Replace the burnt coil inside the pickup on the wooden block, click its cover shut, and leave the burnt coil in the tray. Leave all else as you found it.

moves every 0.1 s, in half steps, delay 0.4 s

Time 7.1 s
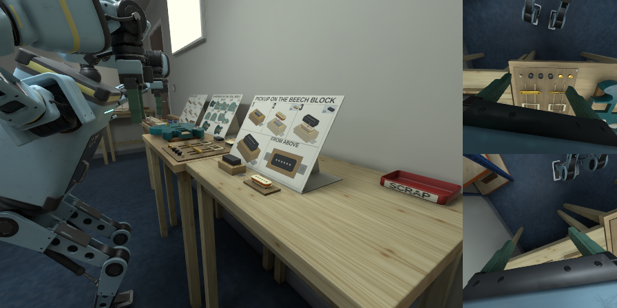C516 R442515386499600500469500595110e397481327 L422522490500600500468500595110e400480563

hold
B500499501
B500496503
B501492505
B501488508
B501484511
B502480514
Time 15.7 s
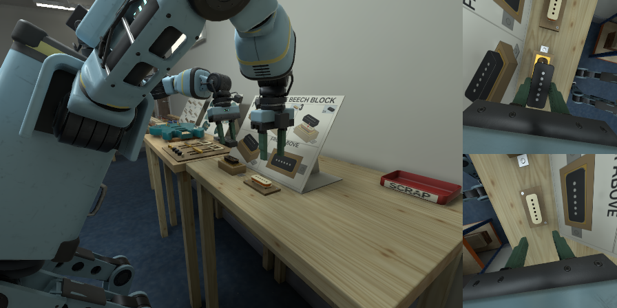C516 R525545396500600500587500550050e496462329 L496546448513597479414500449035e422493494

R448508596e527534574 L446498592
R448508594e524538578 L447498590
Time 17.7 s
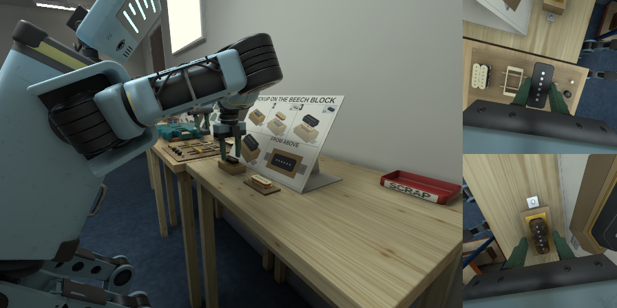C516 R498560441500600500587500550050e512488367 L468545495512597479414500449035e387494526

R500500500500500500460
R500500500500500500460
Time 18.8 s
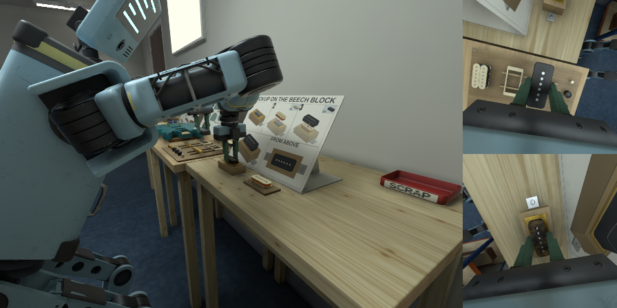C516 R498561441500600500587500549027e513489367 L468545495512597479414499449035e387494526

R519450475500502500500
R536456450500504502500
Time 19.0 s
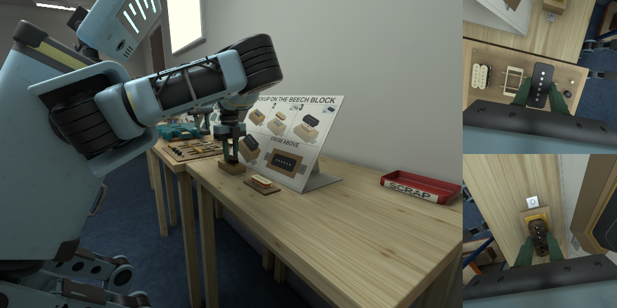C516 R498559441500600500587500550027e513488367 L468545495512597479414499449035e387494526

R550472426500506502500
R557488413498506500500e505512409
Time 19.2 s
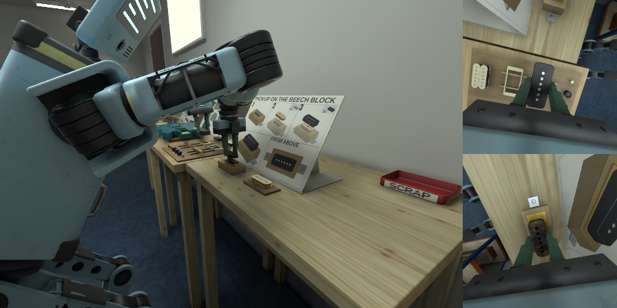C516 R498553441501600500587499550027e512486366 L468545495512597479414499449035e387494526

R560496409498506500500e501520405
R561498410500508500500e496524410
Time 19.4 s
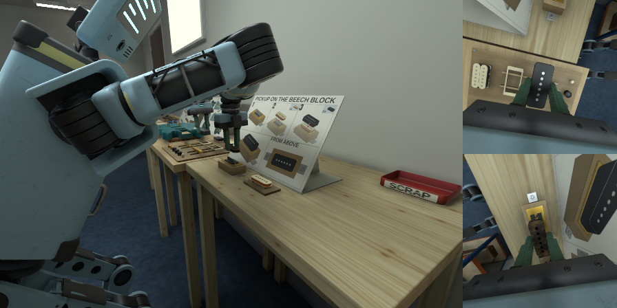C516 R501549437500600500587499549027e512485364 L468545496512597479414499449035e386494526

R562496408498508500500e490520413
R562496408498506500500e485522416
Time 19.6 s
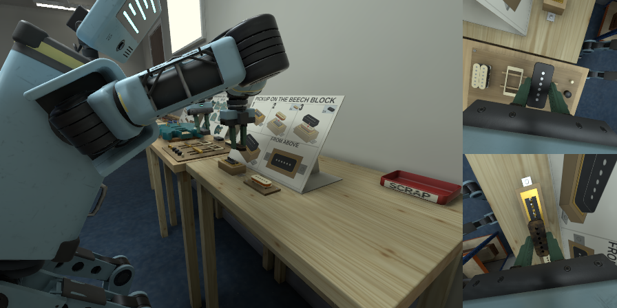C516 R506546429500600500588500547027e512484355 L468545495512597479414500449035e386494526

R561498410498506500500e484526424
R563498410498506500500e482526432
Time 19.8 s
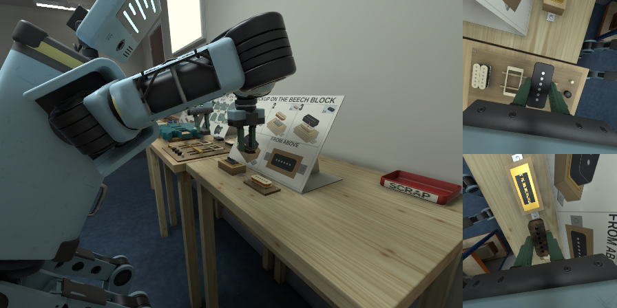C516 R513546419500600500589500545027e512486344 L468545495512597479414500449035e386494526

R567500413498506500500e481524439
R570504417500508500500e482522452
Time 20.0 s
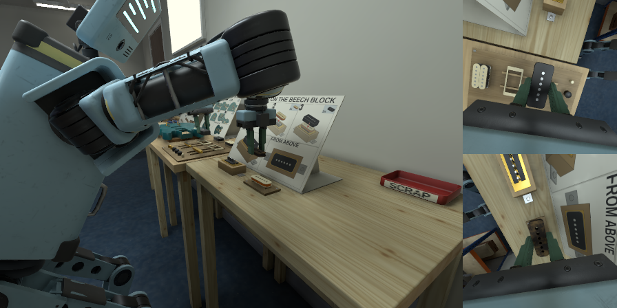C516 R521546406500600500591500542027e511490330 L468545495512597479414499449035e386494526

R574506420500508500500e485522461
R577508423498506498500e489520472
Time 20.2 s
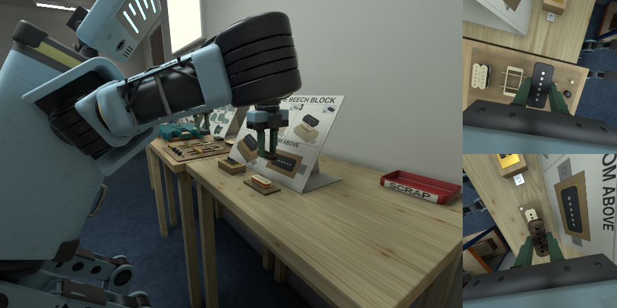C516 R527545399500600500592500540027e510492326 L468545495512597479414500449035e386494526

R581514427498506498500
R584516432498506500500
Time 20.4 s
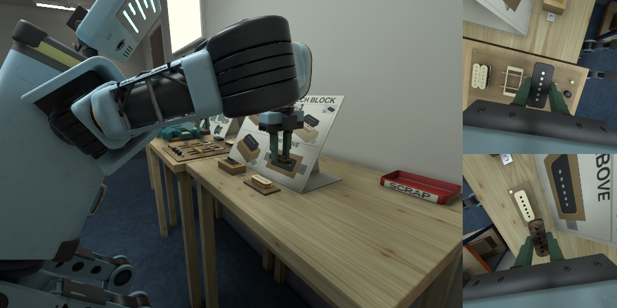C516 R536546387499600500593501537027e506496317 L468545495512597479414499449035e386494526

R587518437498506500500
R588520441498506498500
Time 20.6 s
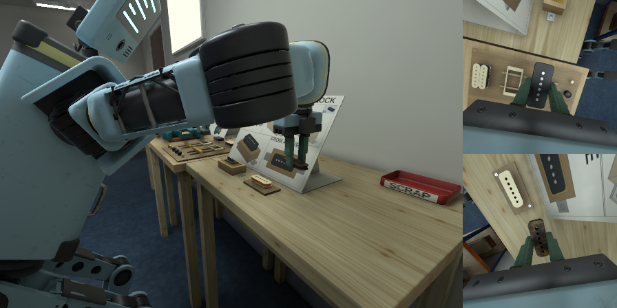C516 R542546381499600501594500535027e506497315 L468545495512597479414500449035e386494526

R587524445498506498500
R582522452498506498500
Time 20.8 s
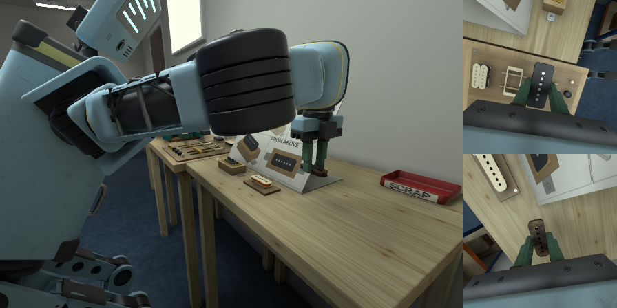C516 R551548373500600500594500533027e505499312 L468545495512597479414500449035e386494526

R563516465
R542510479500502498500
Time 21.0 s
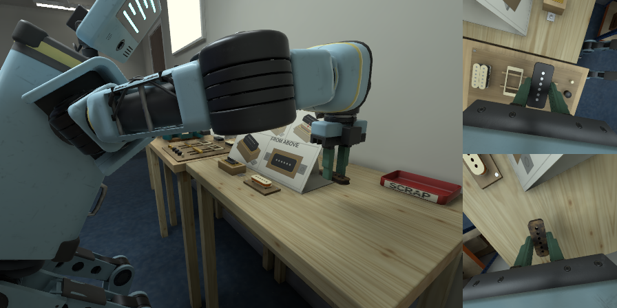C516 R561550367499600500595501531027e505499313 L468545495512597479414500449035e386494526

R522504492500502498500
hold
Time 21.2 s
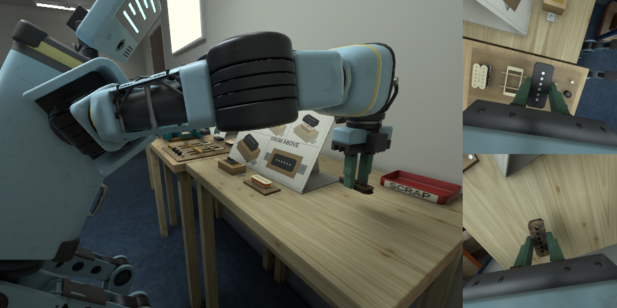C516 R570553361499600500596501529027e507499316 L468545495512597479414500449035e386494526

hold
hold
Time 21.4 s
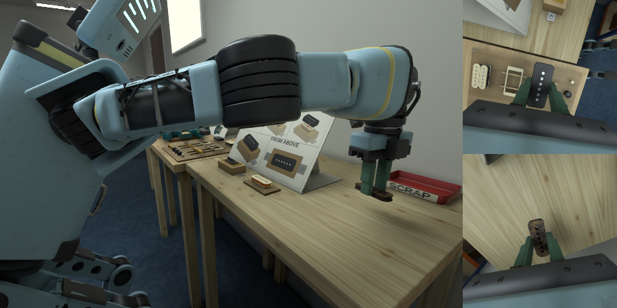C516 R576554357500600500596500527027e509499320 L468545495512597479414500449035e387494526

hold
hold
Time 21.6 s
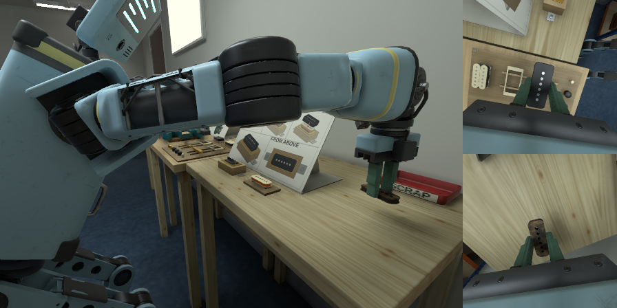C516 R578555356500600500596500527027e509499321 L468545495512597479414500449035e387494526

B500499501
B502495504
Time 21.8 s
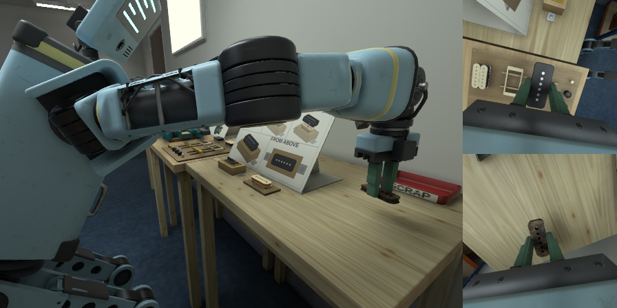C516 R578555357500600500596500527027e509499321 L468545495512597479414500449035e387494526

B504489509
B507482515
B509477519
B510473522
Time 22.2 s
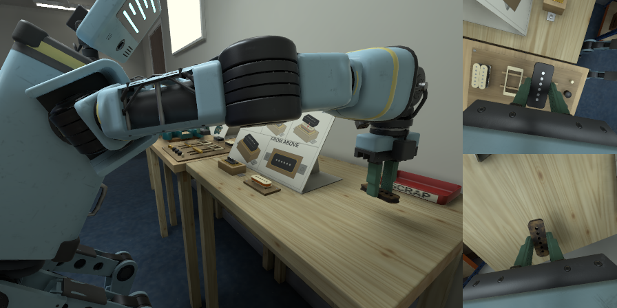C516 R578555357500600500596500527027e510499321 L468545495512597479414500448035e386494526

B512469525
B513467528
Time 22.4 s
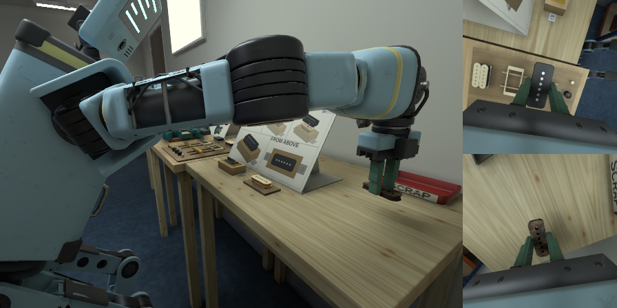C516 R582554360500600500596500529027e515499322 L469545495513597479416500446035e387494523

L502500500 B513466529
B513465529
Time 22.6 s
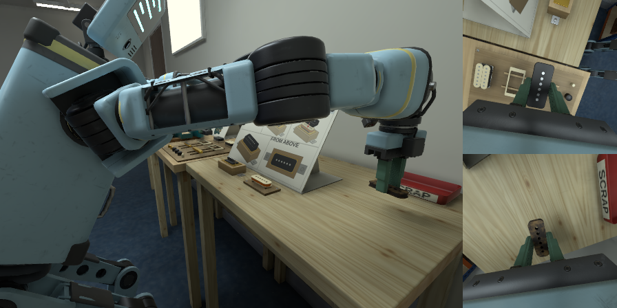C516 R587555362500600500595500531027e519499323 L471545495513597479417500445035e387494522

B513466528
B512468526
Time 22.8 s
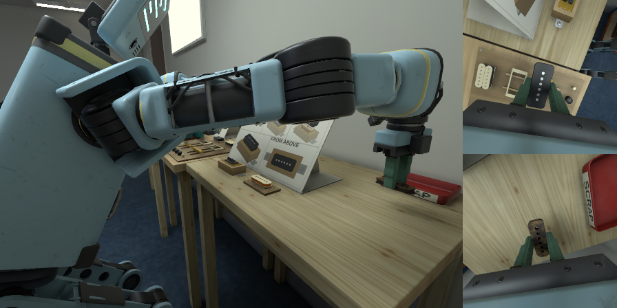C516 R595554367500600500594500535027e527499325 L473545495514597480419500441035e389494519

B511471524
B510475521
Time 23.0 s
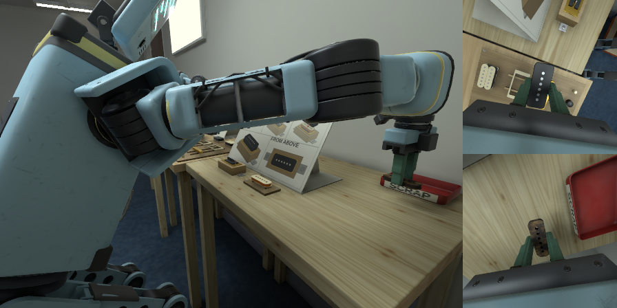C516 R603555372500600500592500539027e537499328 L475545495515597481422500438035e390494515

B508480517
B506485512
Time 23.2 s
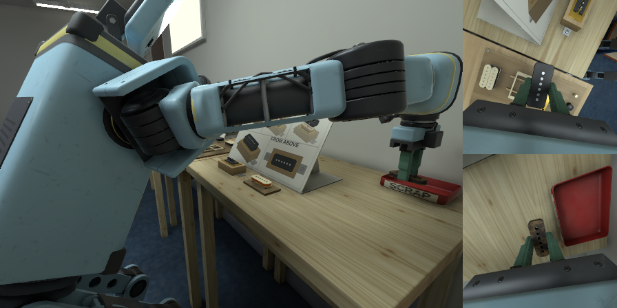C516 R610555378500600500590500543027e547499330 L478545495516597481425500434035e392494511

B503491508
hold
